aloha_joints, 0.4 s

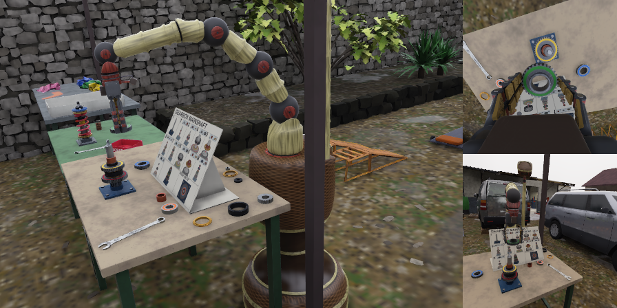R joints 14 27 12 61 0 80 -2, 704 -161 282, -2 1 -100, -20 -98 0, 81. Torso joints 106. Base. Camera 985 1333 670, -42 -84 -35, -88 48 -7
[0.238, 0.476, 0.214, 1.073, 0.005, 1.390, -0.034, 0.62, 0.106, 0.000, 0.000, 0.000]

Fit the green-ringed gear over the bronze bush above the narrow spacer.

[0.272, 0.678, 0.149, 0.865, 0.002, 1.450, -0.068, 0.54, 0.107, 0.000, 0.000, 0.000]
